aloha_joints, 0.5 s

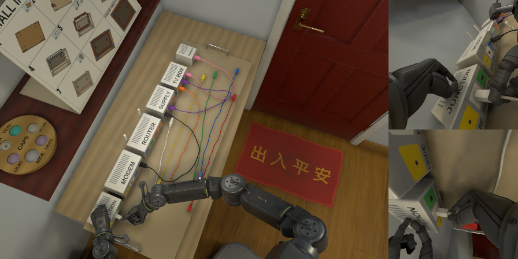R joints 61 5 -79 52 96 -37 146, 620 138 50, 41 91 -6, -16 1 -99, 0, tips 10 35 103, 14 44 106, 5 37 53, -8 35 48, -18 35 43. L joints 77 39 -103 72 10 -3 78, 690 158 83, 41 -25 -88, -75 45 -48, 0, tips 14 -39 98, 13 -51 105, 6 -37 62, -8 -34 55, -18 -33 50. Torso joints 731. Base. Camera 295 129 1397, 25 -33 -91, -76 -65 3
[1.346, 0.684, -1.806, 1.250, 0.182, -0.049, 1.358, 0.00, 0.014, -0.039, 0.098, 0.013, -0.051, 0.105, 0.006, -0.037, 0.062, -0.008, -0.034, 0.055, -0.018, -0.033, 0.050, 1.070, 0.083, -1.378, 0.903, 1.678, -0.641, 2.550, 0.00, 0.010, 0.035, 0.103, 0.014, 0.044, 0.106, 0.005, 0.037, 0.053, -0.008, 0.035, 0.048, -0.018, 0.035, 0.043, 0.731, 0.000, 0.000, 0.000]

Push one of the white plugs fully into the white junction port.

[1.428, 0.701, -1.884, 1.313, 0.226, -0.078, 1.372, 0.45, 0.013, 0.005, 0.104, 0.013, -0.051, 0.105, 0.006, -0.037, 0.062, -0.008, -0.033, 0.055, -0.018, -0.033, 0.051, 1.075, 0.117, -1.389, 0.961, 1.658, -0.634, 2.593, 0.15, 0.013, 0.021, 0.104, 0.013, 0.058, 0.105, 0.005, 0.037, 0.058, -0.008, 0.035, 0.053, -0.018, 0.033, 0.048, 0.730, 0.000, 0.000, -0.001]
